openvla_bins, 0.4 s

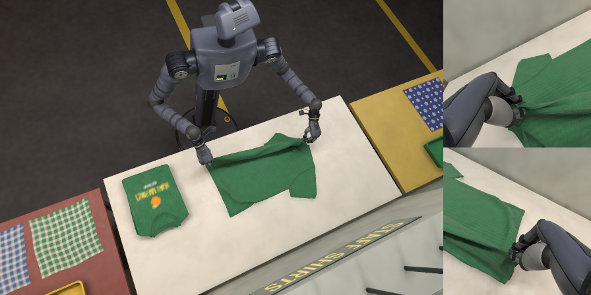R -57 69 1538, 17 32 93, 39 85 -36, 0, tips 15 44 124, 22 51 126, 4 50 124, -12 46 122, -28 49 109. L 501 -42 1659, -29 57 77, -39 -80 45, 0, tips 15 -36 125, 22 -51 126, 2 -49 126, -13 -47 122, -27 -49 109. Base. Camera 1584, 11 -35 -93

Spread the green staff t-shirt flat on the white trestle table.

133 149 144 135 118 132 0 128 128 128 128 128 128 128 128 128 128 128 128 128 128 128 133 155 147 141 130 128 0 128 128 128 128 128 128 128 128 128 128 128 128 128 128 128 128 128 128
